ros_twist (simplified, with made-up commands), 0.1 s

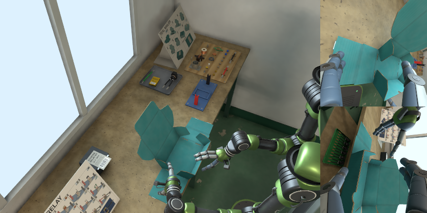R 456 64 914, 71 61 -35, 27 22 94, 120, tips 0 -69 146, 12 68 147, -12 68 147. L 575 222 903, 52 -47 -72, 13 -78 61, 126, tips 0 75 146, 12 -74 147, -12 -73 147. Base. Camera 249 864 2243, 32 -58 -75, -88 -48 0

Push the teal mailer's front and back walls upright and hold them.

right_twist: {linear: {x: 0.000, y: 0.000, z: 0.000}, angular: {x: 0.00, y: 0.00, z: 0.00}}
right_gripper: {position: 0.119}
right_thumb: {thumb_x: 0.000, thumb_y: 0.000, thumb_z: 0.000}
right_index: {index_x: 0.000, index_y: 0.000, index_z: 0.000}
right_middle: {middle_x: 0.000, middle_y: 0.000, middle_z: 0.000}
left_twist: {linear: {x: 0.008, y: -0.015, z: -0.008}, angular: {x: -0.30, y: 0.59, z: 0.21}}
left_gripper: {position: 0.126}
left_thumb: {thumb_x: 0.000, thumb_y: 0.000, thumb_z: 0.000}
left_index: {index_x: 0.000, index_y: 0.000, index_z: 0.000}
left_middle: {middle_x: 0.000, middle_y: 0.000, middle_z: 0.000}
cmd_vel: {linear: {x: 0.000, y: 0.000}, angular: {z: 0.00}}
